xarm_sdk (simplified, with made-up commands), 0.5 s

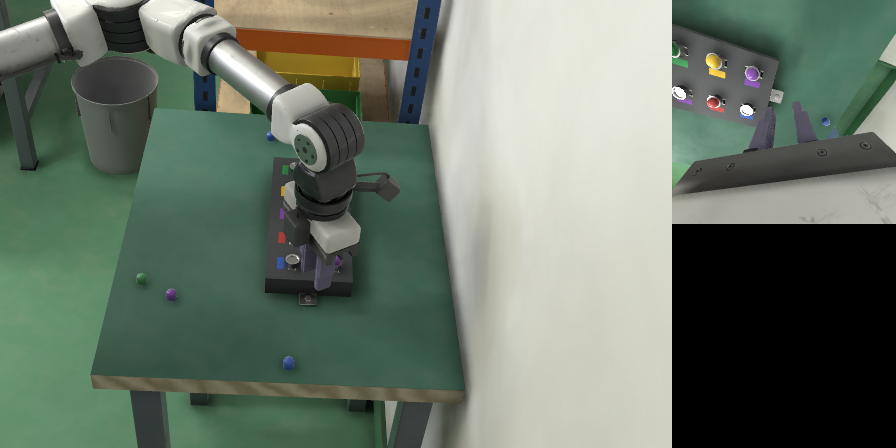R 785 -181 874, 0 1 -100, 31 -95 0, 26. Camera 577 -927 1701, 21 69 -69, 97 -22 8
arm.set_servo_cartesian([785.5, -180.6, 874.2, -179.7, -0.4, 18.1])
arm.set_gripper_position(197)

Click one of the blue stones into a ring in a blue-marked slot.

arm.set_servo_cartesian([739.9, -263.6, 860.0, -179.8, -0.2, 18.1])
